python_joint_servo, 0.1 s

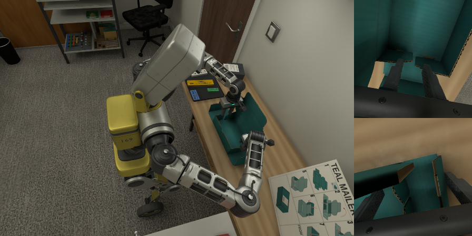R joints 83 45 -91 98 78 -71 56, 504 -175 33, 23 12 -97, -1 -99 -13, 110. L joints 94 21 -97 85 92 -83 -26, 483 59 72, 3 0 -100, -100 1 -3, 34. Torso joints 367. Base. Camera -23 -491 919, 21 55 -81, 96 -26 7
right.servo_j([1.451, 0.788, -1.593, 1.718, 1.355, -1.242, 0.982])
right.gripper.move(0.110)
left.servo_j([1.636, 0.362, -1.699, 1.488, 1.614, -1.455, -0.456])
left.gripper.move(0.034)
torso.move(0.367)
base.move(0.000, 0.000, 0.000)

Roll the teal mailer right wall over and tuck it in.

right.servo_j([1.456, 0.854, -1.548, 1.735, 1.481, -1.147, 0.924])
left.servo_j([1.618, 0.361, -1.712, 1.481, 1.601, -1.438, -0.459])
left.gripper.move(0.035)
torso.move(0.365)
